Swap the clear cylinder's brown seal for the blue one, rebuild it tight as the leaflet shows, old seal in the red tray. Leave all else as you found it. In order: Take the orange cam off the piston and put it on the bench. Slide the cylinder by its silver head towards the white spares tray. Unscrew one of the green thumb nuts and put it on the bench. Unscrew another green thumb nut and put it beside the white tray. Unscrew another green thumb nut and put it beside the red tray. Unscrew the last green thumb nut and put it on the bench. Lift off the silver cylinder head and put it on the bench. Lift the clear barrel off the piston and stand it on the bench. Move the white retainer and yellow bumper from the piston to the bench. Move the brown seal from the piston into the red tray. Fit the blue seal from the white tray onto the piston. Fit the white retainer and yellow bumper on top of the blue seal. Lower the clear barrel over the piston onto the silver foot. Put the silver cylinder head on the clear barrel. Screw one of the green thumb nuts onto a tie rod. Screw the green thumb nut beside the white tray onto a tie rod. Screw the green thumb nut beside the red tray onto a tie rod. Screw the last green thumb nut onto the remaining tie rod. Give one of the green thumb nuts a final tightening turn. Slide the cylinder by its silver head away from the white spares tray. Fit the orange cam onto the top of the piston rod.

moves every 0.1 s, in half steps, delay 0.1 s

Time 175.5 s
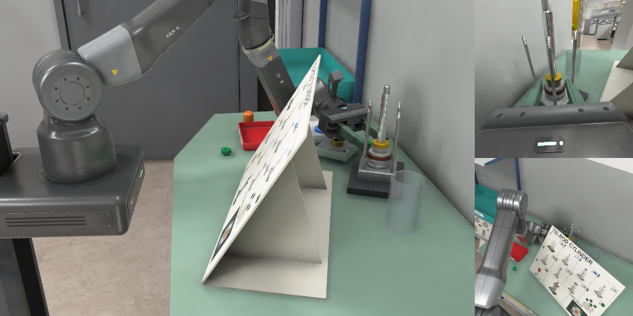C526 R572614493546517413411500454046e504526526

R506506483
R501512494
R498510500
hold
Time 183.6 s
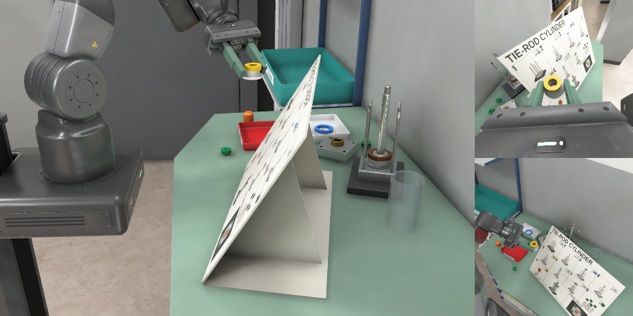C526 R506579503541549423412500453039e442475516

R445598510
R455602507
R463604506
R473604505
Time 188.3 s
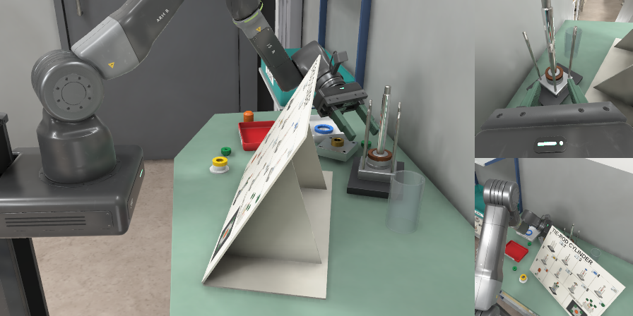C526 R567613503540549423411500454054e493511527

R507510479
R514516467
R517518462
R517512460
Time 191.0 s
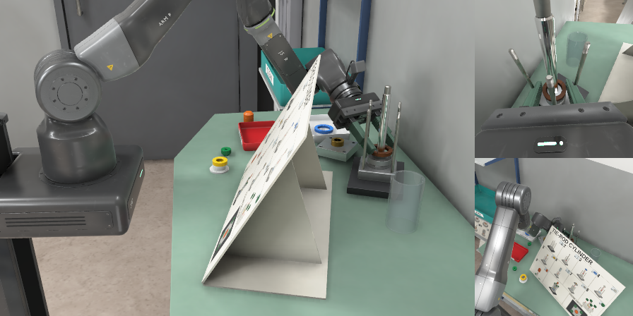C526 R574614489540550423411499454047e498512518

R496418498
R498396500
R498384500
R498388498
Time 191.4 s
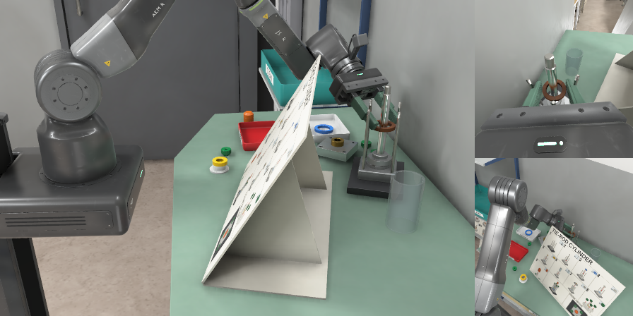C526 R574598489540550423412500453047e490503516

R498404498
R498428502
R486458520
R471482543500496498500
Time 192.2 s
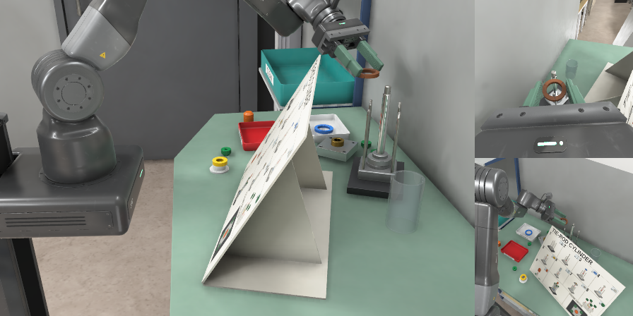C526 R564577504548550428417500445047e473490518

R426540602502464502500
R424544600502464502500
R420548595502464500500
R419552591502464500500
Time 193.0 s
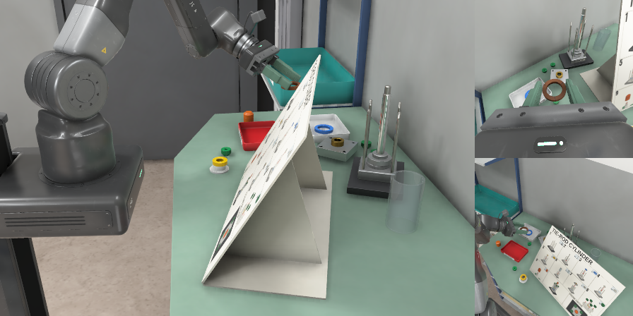C526 R531598546578550462457499410047e457489536

R411584522500470502500
R420582499500478502500
R444564483502486502500
R468542478
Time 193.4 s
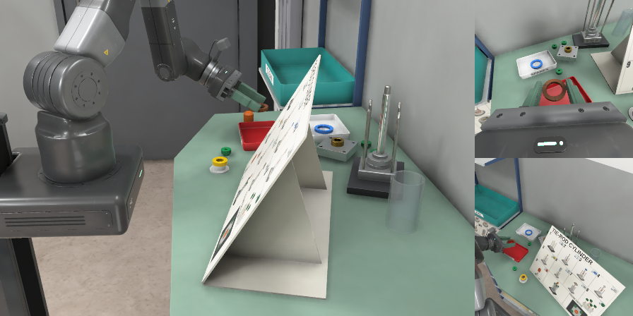C526 R512615552585549480477499403047e457497548

R486520484
hold
hold
hold
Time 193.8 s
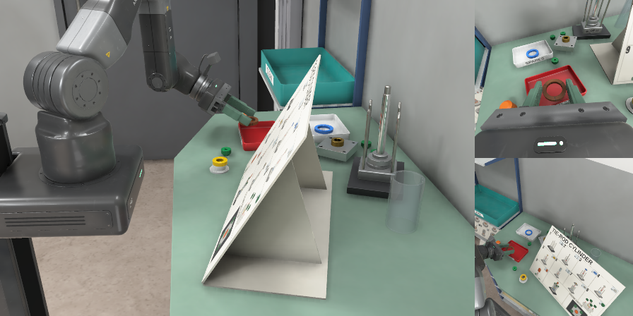C526 R508620550585550483480500402047e459501551

hold
R515506496
R529514495
R531530496
R525542495
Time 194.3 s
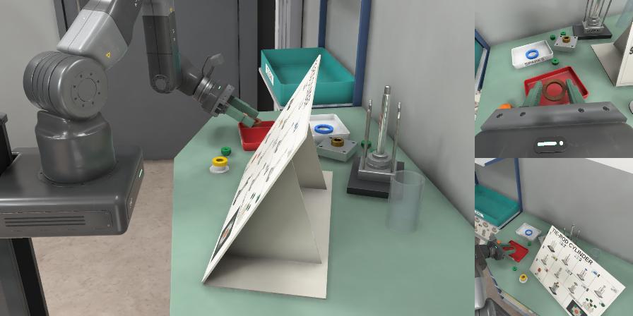C526 R511622549585550482480500402047e462502551

R515542496500498498500
R504532496
R498518498
hold
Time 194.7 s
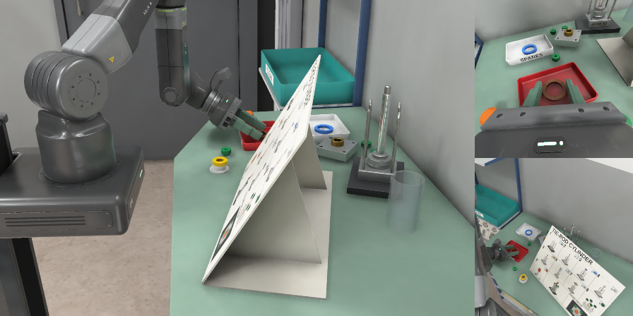C526 R515630549585550483480500402047e470511554

hold
R498500500500500502510
R498500500500500502505
hold
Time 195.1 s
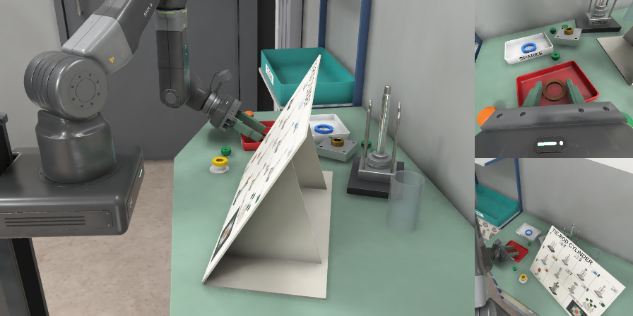C526 R515631549585550483480500402047e471511554

hold
hold
hold
R500494498
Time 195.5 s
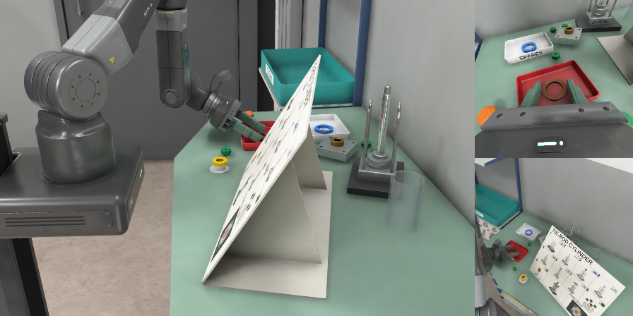C526 R514631549585550483480500402052e470511554

R500486498
R498474498
R498460498
R510454501
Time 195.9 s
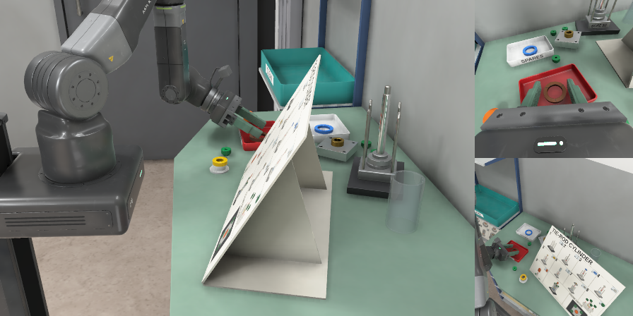C526 R515627549585550483481500402052e469509553

R531458510
R562466521
R593474535
R606486539500498498500
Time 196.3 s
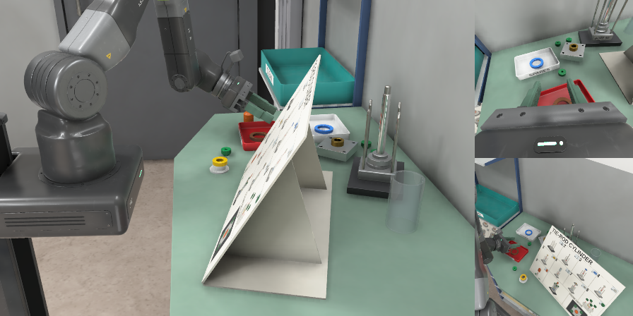C526 R524619553585550483480499402052e467501546

R606500539
R587510530502498500500
R554516520
R523516509
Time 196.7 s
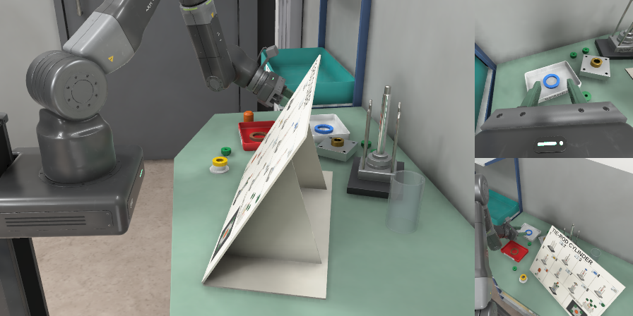C526 R545620560585550484481500402052e475505543

R506508503
hold
R498498498
hold
R502502496
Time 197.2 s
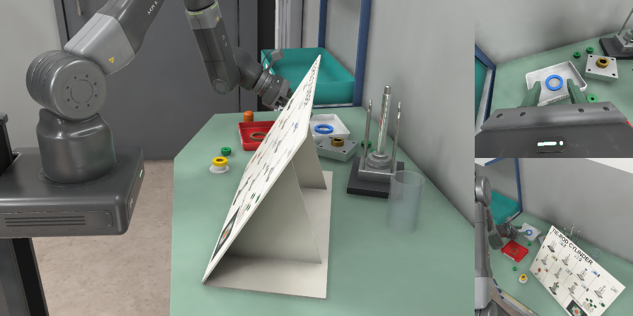C526 R547621561585550484482500402052e478508543

R511506495
R523514495
R535522492
R537526492
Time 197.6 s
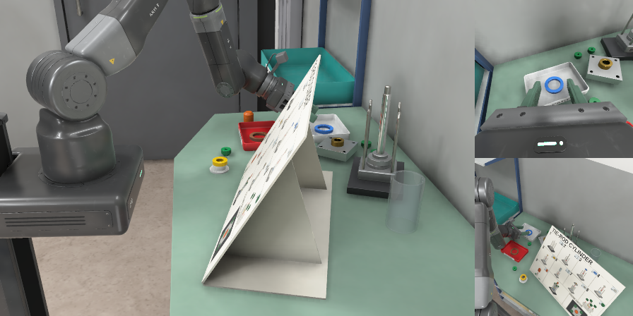C526 R551624561585550484481500402052e480509543

R527524493
R517520496500498498500
R511518495
R506514497500500500500
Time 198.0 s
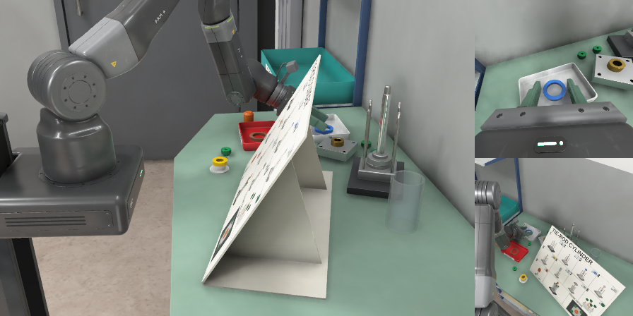C526 R557629560585550485482500402052e486515542

hold
hold
R496498498500500500460
R498498498500500500460
R498498498500500500460
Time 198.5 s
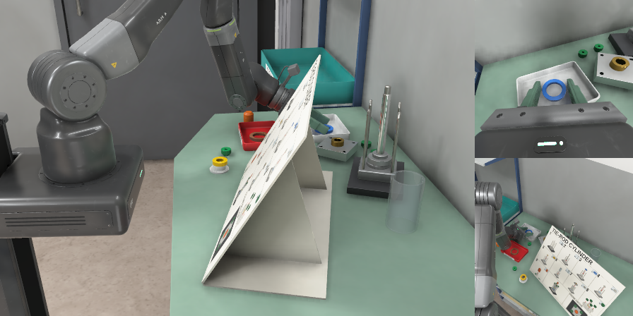C526 R557631560585550484482500402052e488517543

R498498498500500500460
R498498498500500500490
R498498498500500500490
R498498498500500500490
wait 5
R498490500
R498480500
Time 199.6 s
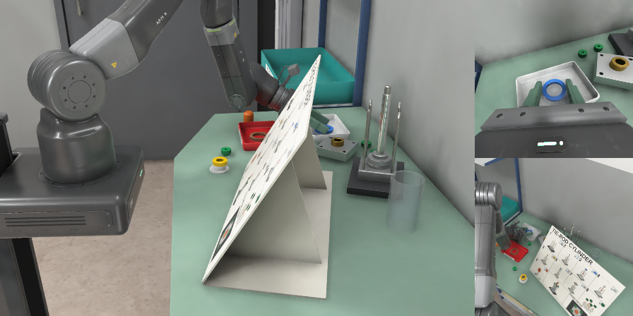C526 R557631559585550484482500402047e488517543

R498470498
R498460496
R501438490500506498500
R502416480500514498500
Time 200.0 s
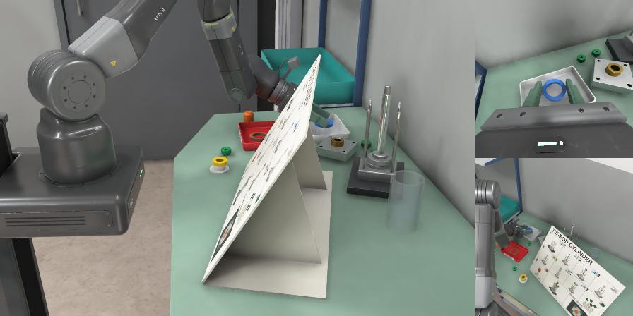C526 R557625559585550484482500402047e485512541

R505400458500530500500
R507396436500542500500
R509400421500548500500
R510408411500550500500
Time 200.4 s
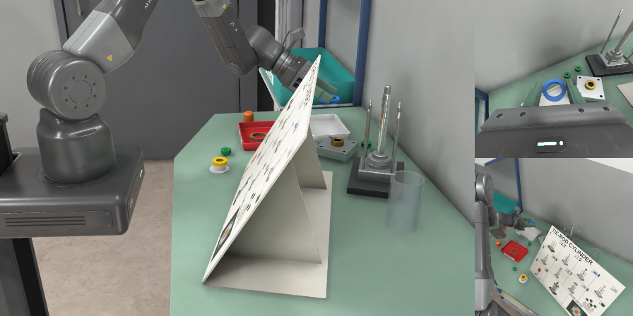C526 R559605551581550468463500407047e475500536

R511414403498550500500
R512420397498550500500
R515428391498550500500
R515436389498550498500
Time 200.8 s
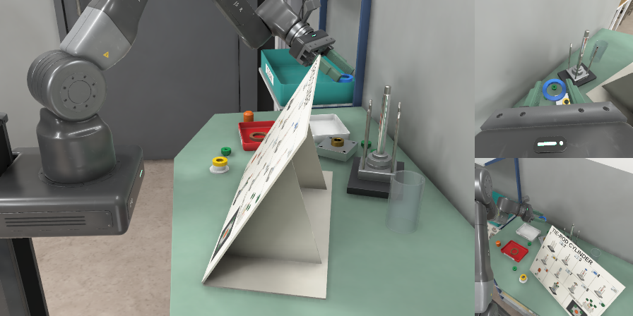C526 R562587531564550442433500426047e471493529

R516446393498542498500
R516458401500534500500
R513476425500520500500
R510494453498508500500
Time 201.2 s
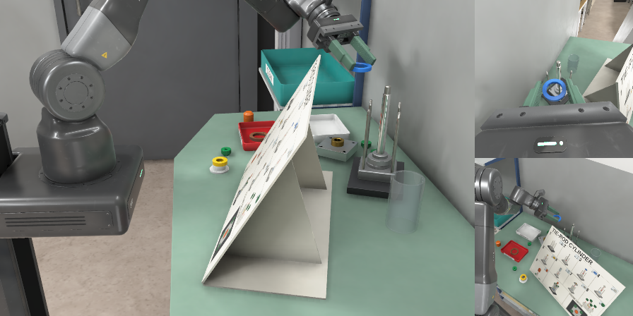C526 R565575509543550425413500450047e474492521

R503500476
hold
R498498498
hold
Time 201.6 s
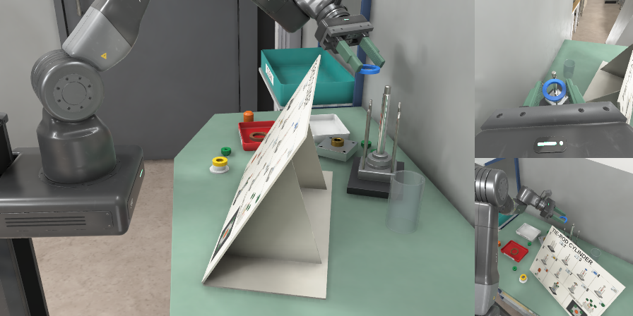C526 R567575503540550423412499453047e476492519

R500498496
R504498486
R511498473502500498500
R519500458
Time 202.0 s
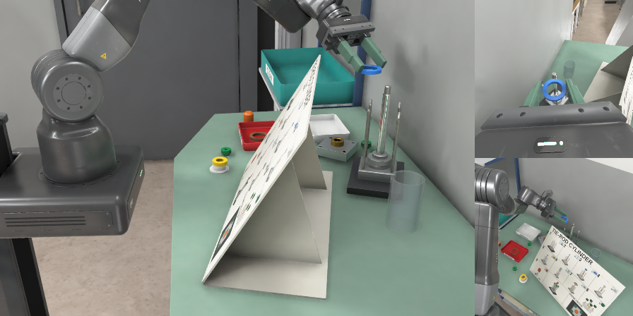C526 R568575501540550423412500453047e476492518

R524504446
R524512448
R519520458
R511536477
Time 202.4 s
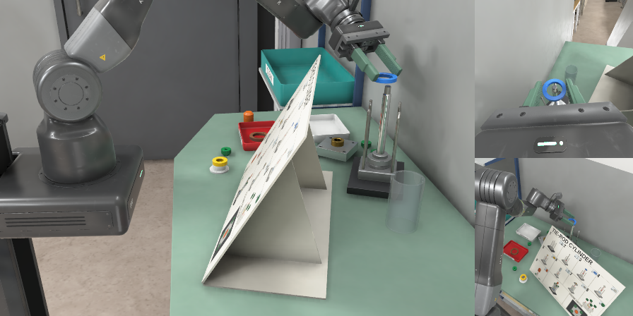C526 R573577491541550424412500453047e480493514

R501556492
R498580500
R498600500
R498606498
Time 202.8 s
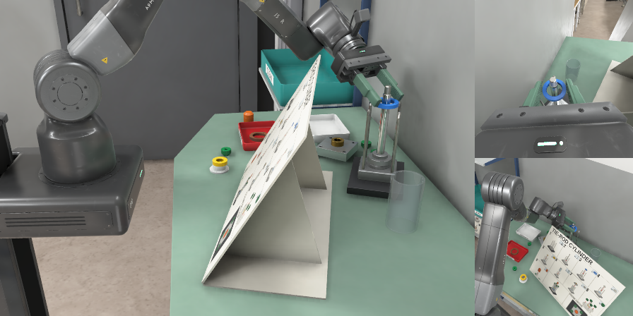C526 R574591489541550423412500453047e486498514

R496598498
R496576500
R498554500500500500500
R498534498
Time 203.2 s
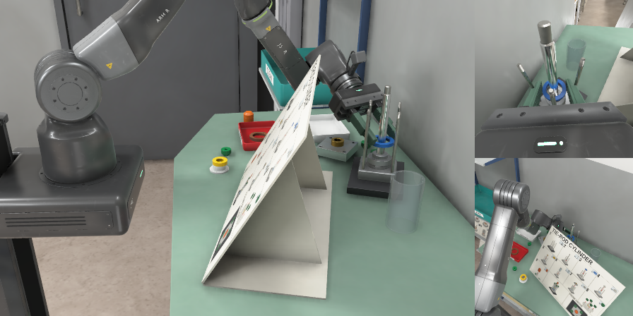C526 R574611489541550423412500453047e496509517

R498522498
R498518500
R498516500
R498508500
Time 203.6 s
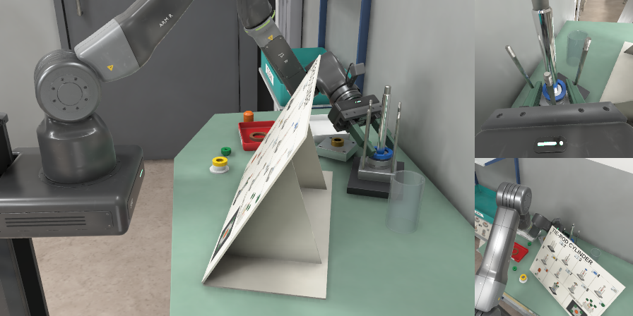C526 R574616489540550423412500453047e499513518

hold
hold
R498498498500500500510
R498498498500500500506
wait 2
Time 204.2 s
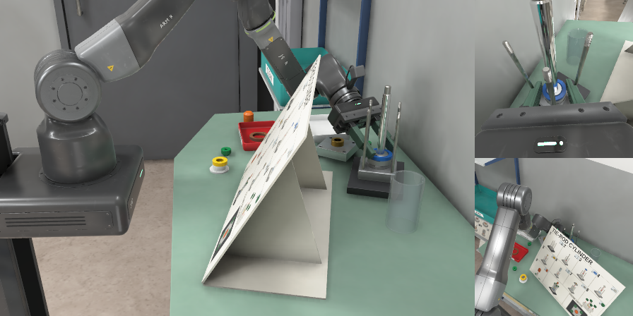C526 R574617489541550423412500453047e500514518

hold
hold
R493496509
R485492524
R475486543
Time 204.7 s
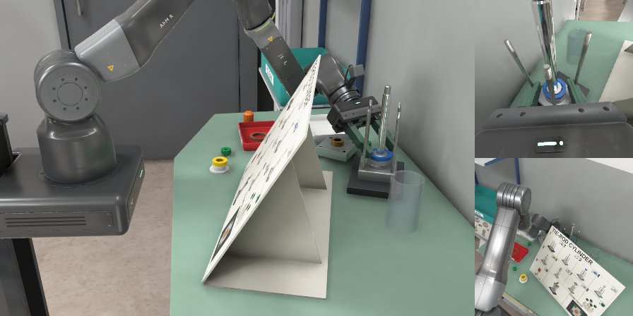C526 R573616491541550423412500453053e499514519

R467480559
R468482567
R478488572
R467494575
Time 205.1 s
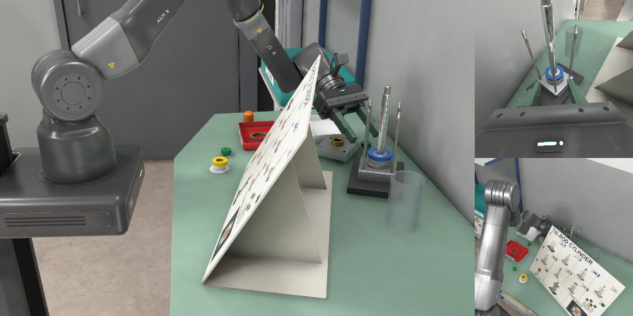C526 R567613504541550423412500453053e494512526

R435496575
R402496565
R382498545
R372500523
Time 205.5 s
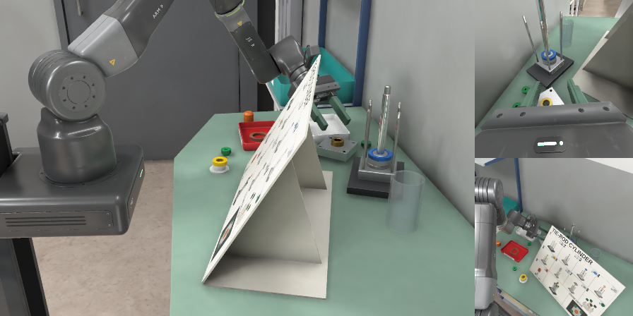C526 R552613519541550423412500453053e485509537

R368502509
R367504499
R366508490
R367510486
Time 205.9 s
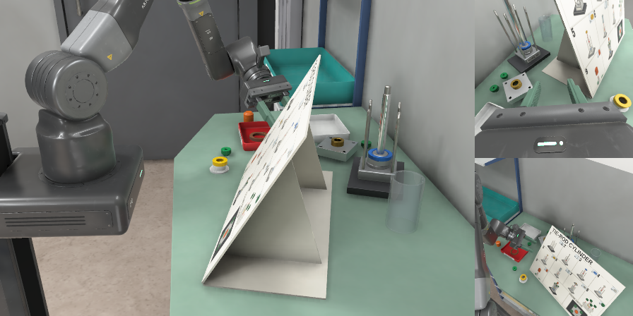C526 R524613521541549424412501453053e471502544

R367512482
R372516479
R378524476
R404528477
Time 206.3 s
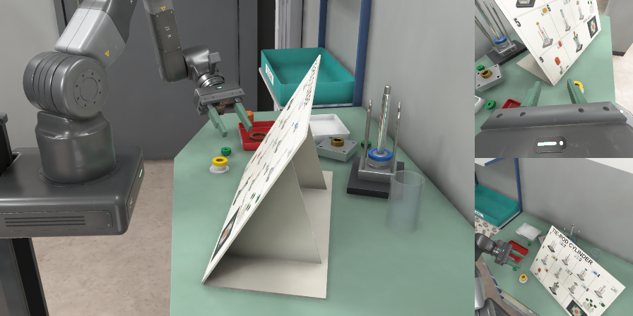C526 R496617518542549424412501453053e456499551

R440530483
R471524491
R489512495
hold
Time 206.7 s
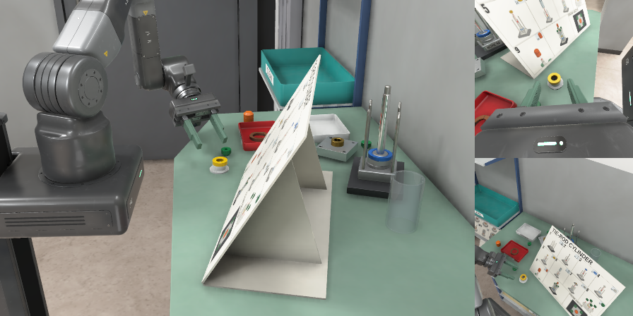C526 R484622516541549423412500453053e448503559

hold
hold
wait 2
R500500500
hold
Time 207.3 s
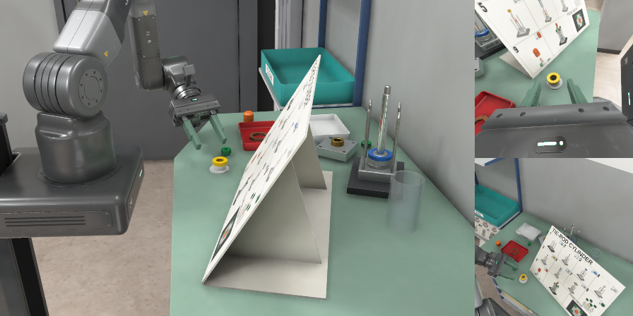C526 R484622515541550423412500453053e448503559

R500500498
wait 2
R503506490
R508514481
R516522470
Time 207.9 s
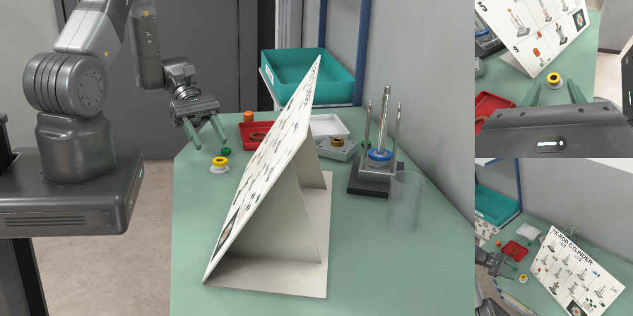C526 R484623515541550423412500453053e449504560

R518526464
R516526468
R509522475
R506520485
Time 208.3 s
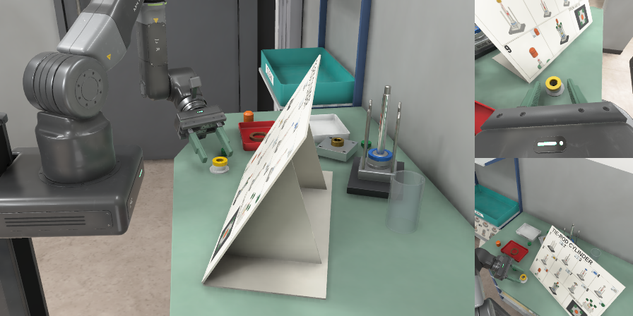C526 R488628508540550423412500453053e458509560

R503520490
R503512494
hold
hold
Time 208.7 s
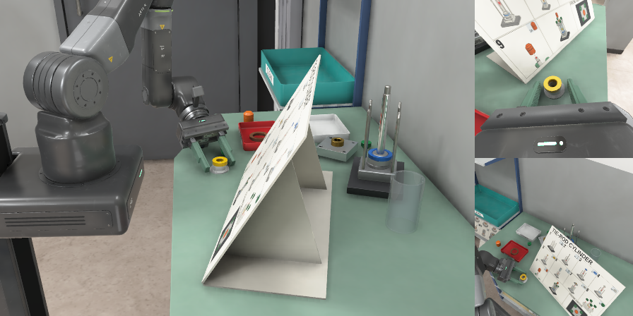C526 R489632506540550423412500453053e463513561

R498498498502500500460
R498500498500500500460
R498500498500500500460
hold
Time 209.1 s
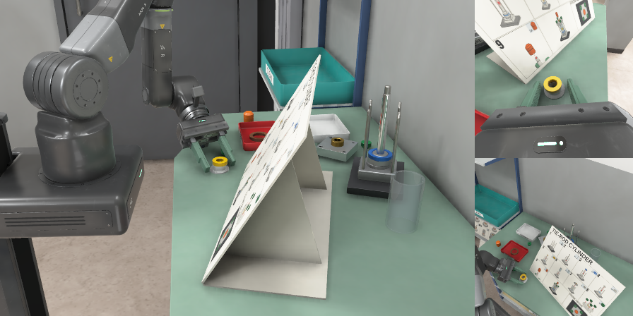C526 R489632506540550423412500453053e463513561

R500498498500500500460
hold
hold
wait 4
R498488498
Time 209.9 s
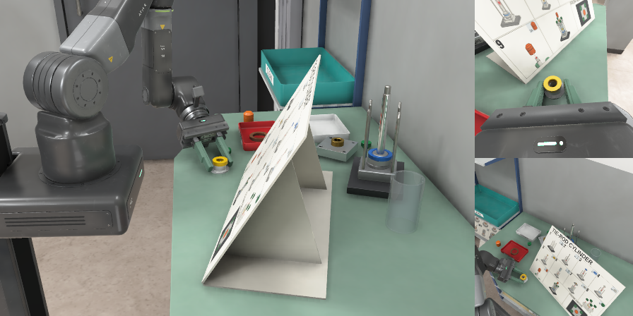C526 R489632506540550423412500453039e463513561

R500476502
R501468512
R503462525
R514448538
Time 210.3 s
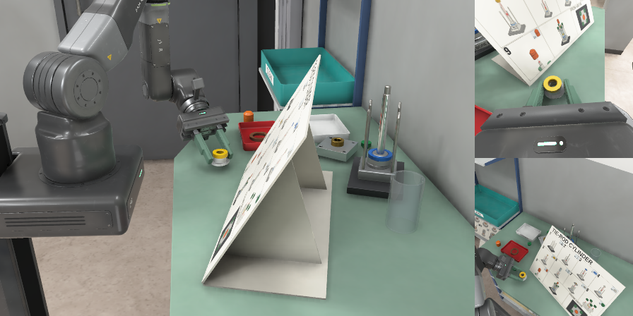C526 R489627508540550423412500453039e460508559

R527434543
R542426539
R555424533
R568424522
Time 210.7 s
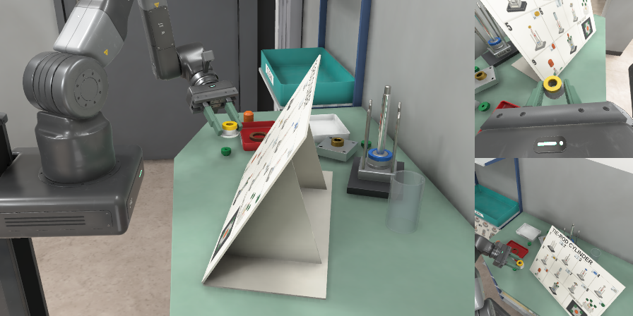C526 R496612517540550423411500454039e454497550

R575428511
R580434501
R585438496
R588442490
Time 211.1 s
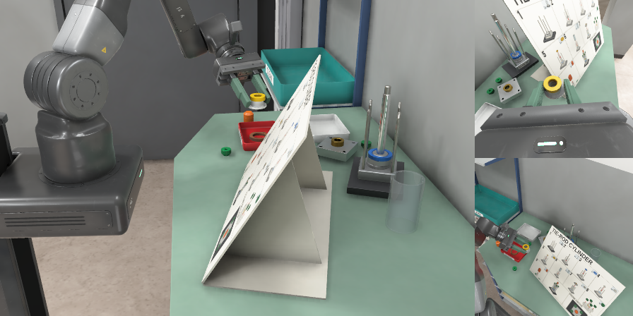C526 R513597519540550423411500454039e455489537

R588446486
R589450482
R589452478
R592456474
